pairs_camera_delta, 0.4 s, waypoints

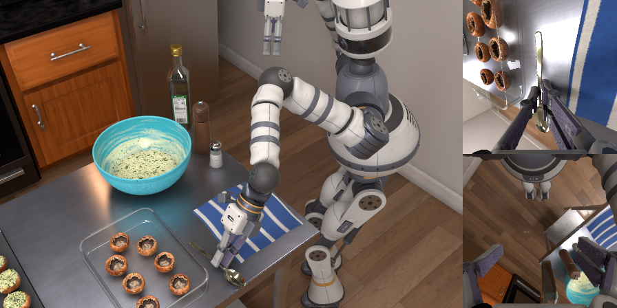R 116 -312 1343, 0 74 67, -11 66 -74, 120. L -27 248 1127, -44 85 29, 64 7 76, 6. Camera 961, 0 -74 -67

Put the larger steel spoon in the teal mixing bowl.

R: position x=+0 y=+0 z=+0 grip=+1 | L: position x=+8 y=-42 z=-11 rotation rx=+0.7 ry=+0.8 rz=-0.9 grip=-6
